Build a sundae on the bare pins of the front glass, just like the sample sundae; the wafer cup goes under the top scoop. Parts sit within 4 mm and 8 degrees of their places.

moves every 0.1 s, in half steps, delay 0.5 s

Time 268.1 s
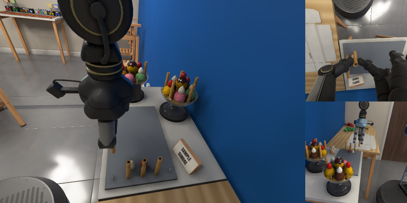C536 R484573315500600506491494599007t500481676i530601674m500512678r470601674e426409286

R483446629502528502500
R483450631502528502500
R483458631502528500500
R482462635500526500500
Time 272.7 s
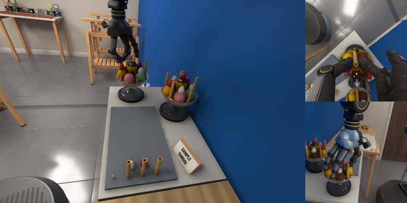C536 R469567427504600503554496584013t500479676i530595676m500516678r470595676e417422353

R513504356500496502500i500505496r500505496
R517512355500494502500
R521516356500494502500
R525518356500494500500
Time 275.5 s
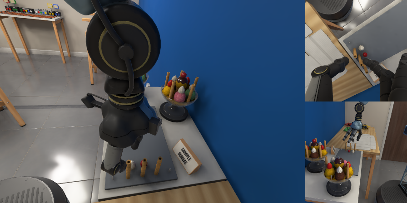C536 R496583304503600506542493591040t500467676i530625657m500530678r470625657e435416284

R498534502t500505500m500495500
R498518500t500505500m500495500
Rt500505500m500495500
Rt500505500m500495500
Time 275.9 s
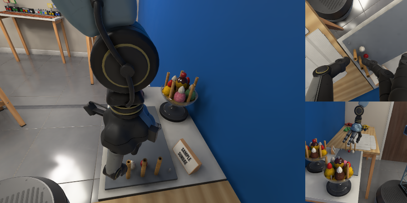C536 R497590304503600506542494591032t500471676i530625657m500526678r470625657e438419285

R500500500t500505500m500495500
Rt500505500m500495500
Rt500505500m500495500
Rt500505500m500495500
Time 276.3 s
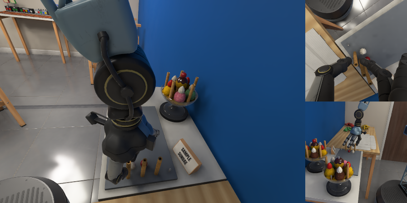C536 R497596304503600506541493591021t500476676i530625657m500521678r470625657e443424285

Rt500502499m500496498
Rt500505497i500497503m500490495r500495504
R500494500t500508496i500492506m500485493r500493506
R500482500i500491508r500493506
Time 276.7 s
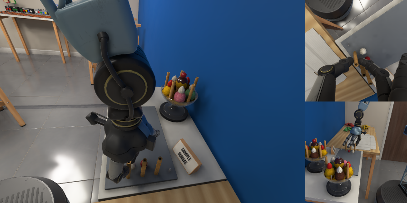C536 R497596304503600506542493591011t500481676i530625657m500515678r470625657e443424286

R500470500t500509496i500492506r500492506
R500462500t500509497i500492506r500492506
R498454512i500492506r500492506
R497444532i500492505m500486494r500492505
R495434560i500492505r500492505
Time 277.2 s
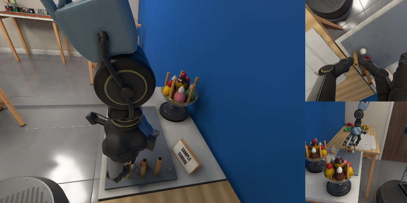C536 R497596304503600506542493591008t500482675i530622660m500514678r470621660e443424285

R493428588r500492505
R492426608i500494503r500492504
R491430618
R492434620i500495502r500496502
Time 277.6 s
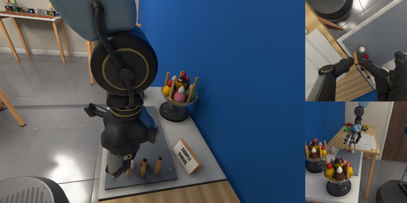C536 R497588305503600506542493591007t500483675i530612667m500514678r470612667e438419285

R492436622500502500500i500495502r500495502
R492440624i500495502
R490442626
R490446626
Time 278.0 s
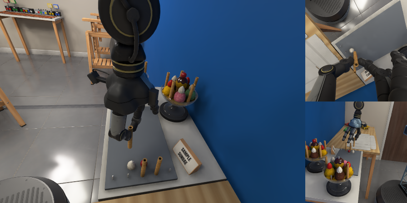C536 R495574321503600506542493591007t500483675i530604672m500514678r470603673e429412294

R489448628502502500500
R489450628
R491452628
R491456628
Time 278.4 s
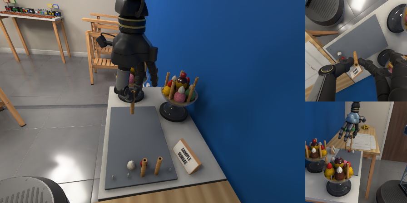C536 R494561345503600505542494590007t500483675i530597675m500514678r470596676e421407305

R491460632500502500500
R488466634
R490470634
R490480634502500500500
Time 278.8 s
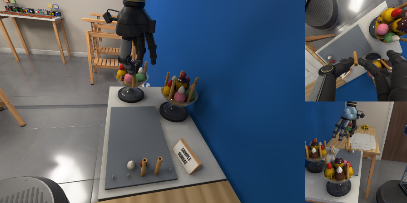C536 R491551371503600505543494590007t500483675i530596676m500514678r470595676e418407315

R490490634
R489514628
R491538614
R493558586
